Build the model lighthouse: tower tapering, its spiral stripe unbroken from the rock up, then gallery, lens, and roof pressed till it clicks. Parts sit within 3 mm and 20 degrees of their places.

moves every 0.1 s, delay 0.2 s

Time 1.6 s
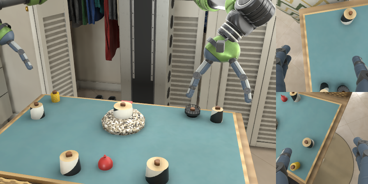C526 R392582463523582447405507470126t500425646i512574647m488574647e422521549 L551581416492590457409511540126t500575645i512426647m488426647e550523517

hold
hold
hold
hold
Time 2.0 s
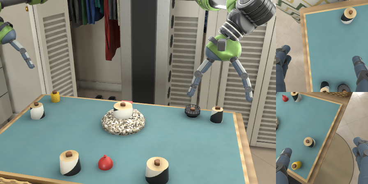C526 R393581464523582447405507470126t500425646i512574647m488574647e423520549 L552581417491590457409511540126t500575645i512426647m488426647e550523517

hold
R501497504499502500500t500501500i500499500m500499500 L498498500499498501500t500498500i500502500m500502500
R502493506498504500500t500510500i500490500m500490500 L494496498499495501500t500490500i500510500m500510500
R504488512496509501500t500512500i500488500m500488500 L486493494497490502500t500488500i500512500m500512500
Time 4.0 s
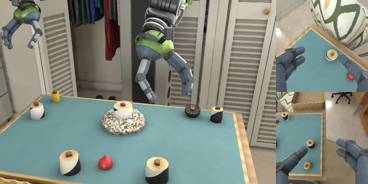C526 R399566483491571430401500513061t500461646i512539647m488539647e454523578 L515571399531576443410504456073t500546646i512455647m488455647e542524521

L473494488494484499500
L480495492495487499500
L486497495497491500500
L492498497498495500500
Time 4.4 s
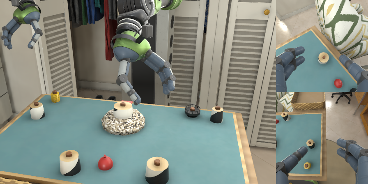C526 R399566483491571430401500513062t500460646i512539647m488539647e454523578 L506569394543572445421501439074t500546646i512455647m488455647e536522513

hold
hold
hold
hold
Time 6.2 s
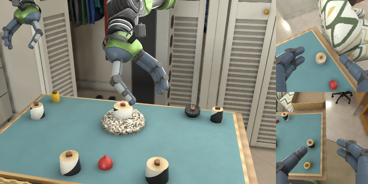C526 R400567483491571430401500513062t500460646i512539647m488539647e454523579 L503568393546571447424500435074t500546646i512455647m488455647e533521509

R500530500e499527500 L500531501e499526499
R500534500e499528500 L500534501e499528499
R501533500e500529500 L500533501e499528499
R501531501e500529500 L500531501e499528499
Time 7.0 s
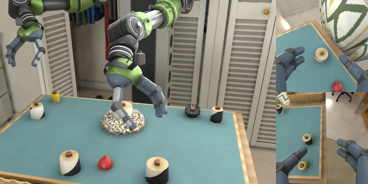C526 R400583483491571430401500513062t500460646i512539647m488539647e454537579 L503585393546571447424500435074t500546646i512455647m488455647e533535509

R501529501e500529500 L500529500e499529499
R501530501e500529500 L500530501e500529500
R501529501e500529500 L501529501e500529500
R500528501e500529500 L501528501e500529500
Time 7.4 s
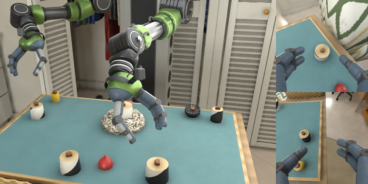C526 R400592483491571430401500513062t500460646i512539647m488539647e454546578 L503594393546571447424500435074t500546646i512455647m488455647e533544509

R500524501e500529500 L501523501e500529500
R500517500e500523500 L500517501e500523500
hold
hold
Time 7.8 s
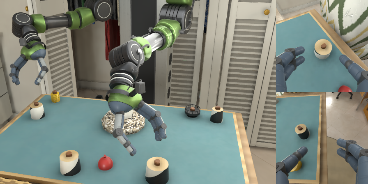C526 R400601483491571430401500513062t500460646i512539647m488539647e454555579 L503602393546571447424500434074t500546646i512455647m488455647e533553509

R501502501
hold
hold
L503505497
L506510493
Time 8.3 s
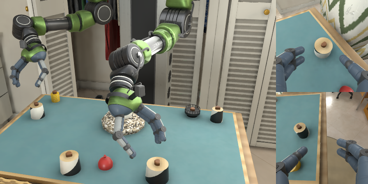C526 R400602483491571430401500513062t500460646i512539647m488539647e454558579 L503604393546571447424500435074t500546646i512455647m488455647e533556510

L510518487
L514524483t500496500i500504500m500504500
L515524482i500505500m500505500
L514522483t500496500
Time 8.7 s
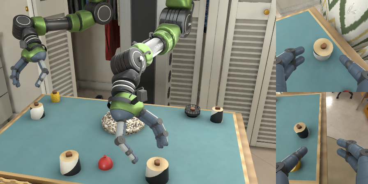C526 R400602483491571430401500513062t500460646i512539647m488539647e454558579 L505607391546571447424500435074t500546646i512455647m488455647e533556508

L510517488t500495500i500505500m500505500
L507511492t500495500i500505500m500505500
L504506497t500495500i500505500m500505500
Lt500495500i500505500m500505500
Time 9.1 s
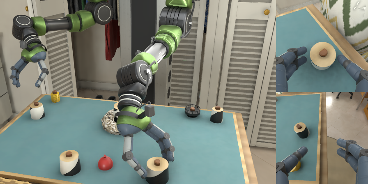C526 R400602483491571430401500513062t500460646i512539647m488539647e454558579 L509613385546571447424500434063t500541646i512461647m488461647e532554503

L501502500t500495500i500505500m500505500
Lt500495500i500505500m500505500
Lt500499500i500505500m500505500
Li500505500m500501500
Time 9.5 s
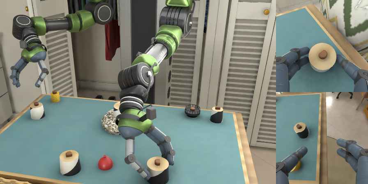C526 R400602483491571430401500513062t500460646i512539647m488539647e454558579 L510614385546571446424500435052t500535646i512467647m488466647e532554502

Lt500494499i500503499m500504499
Lt500485496i500509498m500510498
L500500501t500477493i500514496m500516496
L500496501t500477493i500516496m500517496
L499492503t500478494i500517496m500519496
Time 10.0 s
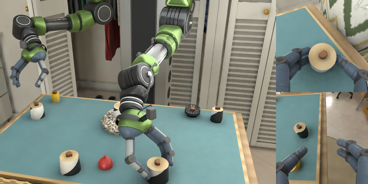C526 R400602483491571430401500513062t500460646i512539647m488539647e454558579 L510614385546571447424500435048t500533645i512469647m488467647e532554502

L498485505500506500500m500519495
L496480510500512500500
L494477514500519500500
L492477518500522500500
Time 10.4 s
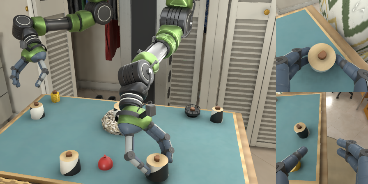C526 R400602483491571430401500513062t500460646i512539647m488539647e454558579 L509611386545571446423500436047t500532645i512469647m488467647e533554503

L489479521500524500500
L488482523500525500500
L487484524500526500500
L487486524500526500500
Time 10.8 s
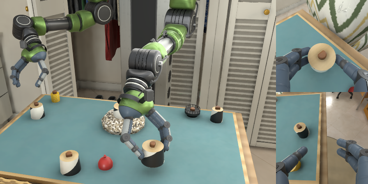C526 R400602483491571430401500513062t500460646i512539647m488539647e454558579 L506604391532571437410501455047t500532645i512469647m488467647e537557512

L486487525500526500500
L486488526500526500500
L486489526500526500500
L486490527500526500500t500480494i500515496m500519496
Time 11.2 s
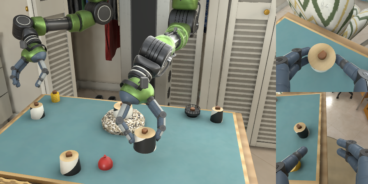C526 R400602483491571430401500513062t500460646i512539647m488539647e454558579 L502600398514571431402501481047t500532645i512469647m488467647e541559520

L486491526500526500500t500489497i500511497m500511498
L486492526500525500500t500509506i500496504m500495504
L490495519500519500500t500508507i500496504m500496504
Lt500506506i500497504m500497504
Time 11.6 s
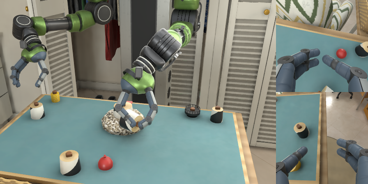C526 R400602483491571430401500513062t500460646i512539647m488539647e454558579 L497597406494571430400501509003t500508639i512489642m488488642e544560525

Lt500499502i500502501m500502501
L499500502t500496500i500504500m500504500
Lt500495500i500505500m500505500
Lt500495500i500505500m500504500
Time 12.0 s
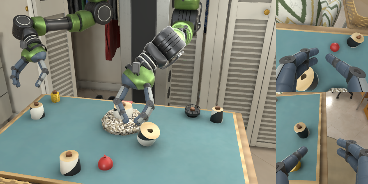C526 R400602483491571430401500513062t500460646i512539647m488539647e454558579 L495596410485571432402501522014t500516646i512485647m488485646e544560527

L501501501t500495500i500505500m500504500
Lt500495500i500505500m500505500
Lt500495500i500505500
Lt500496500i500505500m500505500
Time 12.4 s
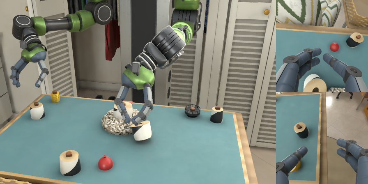C526 R400602483491571430401500513062t500460646i512539647m488539647e454558579 L494595410485571432402501522003t500510646i512491647m488489646e544560527

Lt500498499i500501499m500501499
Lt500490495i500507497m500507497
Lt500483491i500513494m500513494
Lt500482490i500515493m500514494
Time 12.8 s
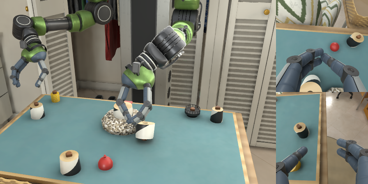C526 R400602483491571430401500513062t500460646i512539647m488539647e454558579 L495596410485572432402501522000t500505645i512495646m488494646e544560527

L500500501t500489494i500510495m500509496
L502497505501499500500t500499498i500501499m500500499
L504494510503498499500t500522503i500479503m500479503
L510491524507496499500t500537503i500461502m500467503
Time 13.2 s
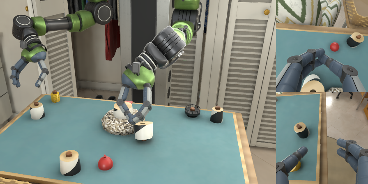C526 R400602483491571430401500513062t500460646i512539647m488539647e454558579 L495596410485572432402501522000t500502643i512497645m488496645e544560527

L515490537510494498500t500540502i500465502m500464502
L521494550514492498500t500527499i500474498m500474499
L524499556515490498500t500513499i500488498
L523510549515490499500m500494499
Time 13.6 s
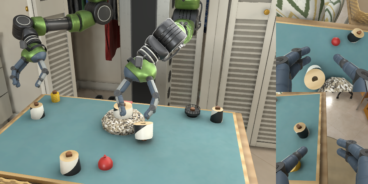C526 R400602483491571430401500513062t500460646i512539647m488539647e454558579 L498593417489577437402501518058t500538646i512463648m488464648e546560531

L519520537513491499500
L513524520511493499500
L507523508
L503516502505497500500
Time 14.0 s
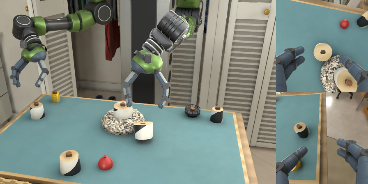C526 R400602483491571430401500513062t500460646i512539647m488539647e454558579 L504596432496585448400500508074t500546646i512455647m488455647e549559541

hold
hold
L500501501500500500500
hold
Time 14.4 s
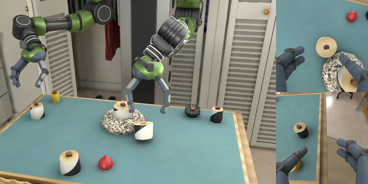C526 R400602483491571430401500513062t500460646i512539647m488539647e454558579 L506601433498588453400500505074t500546646i512455647m488455647e549559541

hold
hold
L500501498503499500500m500499500
L498501496507498500500
L497501493513497500500
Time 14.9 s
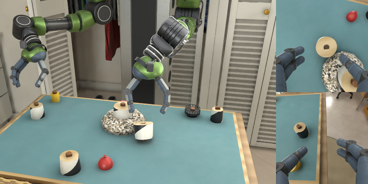C526 R400602483491571430401500513062t500460646i512539647m488539647e454558579 L505601433498588453400500505074t500546646i512455647m488455647e549559541

L496501491518496500500
L496501488521495500500
L496502487523494500500
L497503487524494500500
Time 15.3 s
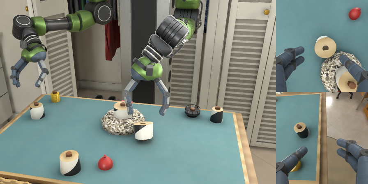C526 R400602483491571430401500513062t500460646i512539647m488539647e454558579 L504601431499594465400500502074t500546646i512455647m488455647e547560535

L498504487525494500500
L499505487525494501500
L499506487524494501500
L500508488524493502500
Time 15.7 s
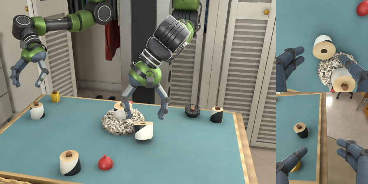C526 R400602483491571430401500513062t500460646i512539647m488539647e454558579 L503602428500600491400500495074t500546646i512455647m488455647e542559519

L500509489524493502500
L500510491524493503500
L501512493523494503500
L501516496518495503500
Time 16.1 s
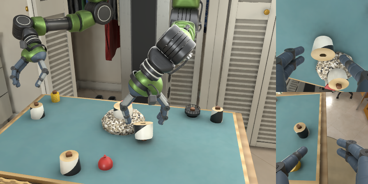C526 R400602483491571430401500513062t500460646i512539647m488539647e454558579 L503605424498599517401500488074t500546646i512455647m488455647e540555504

L500519499512497502500t500496500i500504500m500504500
L500518501t500495500i500505500m500505500
L500515503i500505500
Lt500495500i500505500m500505500
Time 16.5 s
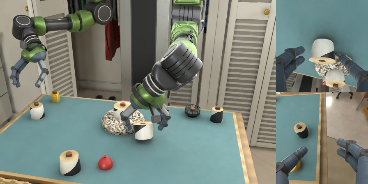C526 R400602483491571430401500513062t500460646i512539647m488539647e454558579 L503609423494593535401500483071t500544646i512456647m488456647e539551492

Lt500495500i500505500m500505500
Lt500495500i500505500m500505500
Lt500495500i500505500m500505500
Lt500495500i500505500m500505500
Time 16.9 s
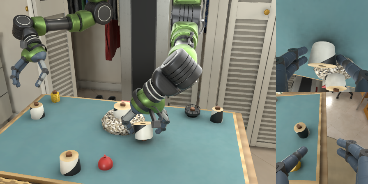C526 R400602483491571430401500513062t500460646i512539647m488539647e455558579 L503612424494593536402500483059t500538646i512462647m488462647e539550491

Lt500495500i500505500m500505500
Lt500500499i500505500m500501500
Li500505500
Lt500491498i500505499m500506499
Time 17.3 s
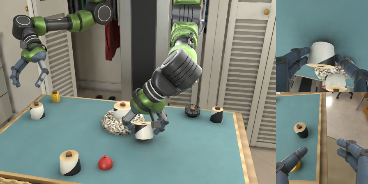C526 R400602483491571430401500513062t500460646i512539647m488539647e454558579 L503612424494593536402500483051t500535646i512467647m488465647e539550491

Lt500481496i500510498m500513497
Lt500475493i500515496m500518496
L500498500t500477494i500516496
L500496501499500500500i500517496m500519496
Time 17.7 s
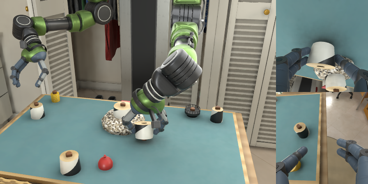C526 R400602483491571430401500513062t500460646i512539647m488539647e454558579 L503612424494593536402500483049t500533645i512469647m488466647e539550491

L501490501495499499500
L502486503489498498500
L504483505483497496500
L506482507478496496500
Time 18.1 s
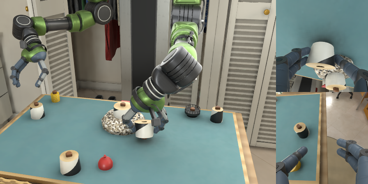C526 R400602483491571430401500513062t500460646i512539647m488539647e454558579 L503611424494594534402500482048t500532645i512469647m488466647e539551492

L509483509476496495500
L512485510475496495500
L514489511475496494500
L516493511475495494500
